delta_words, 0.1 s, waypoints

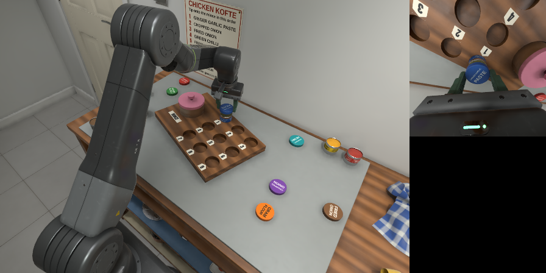R 90 599 753, 6 98 16, -94 0 33, 55. Base. Camera 701, 0 71 70, 100 0 0

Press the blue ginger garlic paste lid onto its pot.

R down 20 away 1 close 12 B501500500
